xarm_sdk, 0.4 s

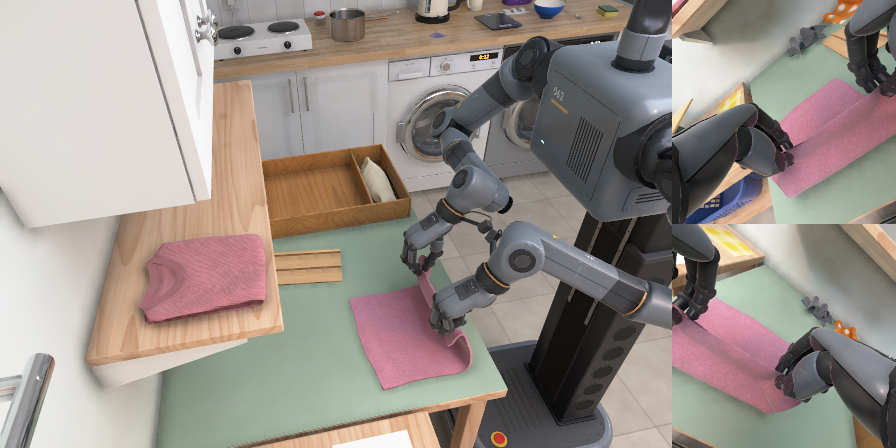R 397 -9 923, -2 4 -100, 100 0 -2, 0, tips 17 41 122, 25 59 124, 6 56 123, -14 43 56. L 392 154 923, -2 -3 -100, -100 -3 2, 1, tips 17 -39 123, 24 -57 124, 6 -56 123, -14 -43 56. Base. Camera 686 715 1699, -10 -76 -64, -98 17 -5
right.set_servo_cartesian([396.7, -9.2, 923.1, -178.8, -2.2, 90.1])
right.set_gripper_position(0)
right.move_thumb(17.4, 41.4, 121.7)
right.move_index(24.6, 58.6, 124.0)
right.move_middle(5.6, 56.3, 123.2)
right.move_ring(-13.5, 42.6, 56.4)
left.set_servo_cartesian([391.8, 153.5, 923.0, 178.6, -2.0, -88.5])
left.set_gripper_position(13)
left.move_thumb(17.4, -38.7, 122.9)
left.move_index(24.4, -57.3, 124.5)
left.move_middle(5.6, -56.1, 123.4)
left.move_ring(-13.5, -42.7, 56.3)
base.move(0.0, 0.0, 0.0)

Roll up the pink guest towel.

right.set_servo_cartesian([371.7, -9.7, 898.4, -178.2, -1.9, 90.5])
right.move_thumb(18.5, 55.4, 115.7)
right.move_index(23.7, 50.7, 121.0)
right.move_middle(5.6, 50.6, 121.0)
right.move_ring(-13.4, 42.6, 56.3)
left.set_servo_cartesian([367.4, 153.6, 898.2, 177.9, -2.1, -88.5])
left.set_gripper_position(0)
left.move_thumb(19.4, -55.7, 116.6)
left.move_index(23.5, -48.6, 121.0)
left.move_middle(5.6, -49.6, 120.5)
left.move_ring(-13.4, -42.8, 56.2)
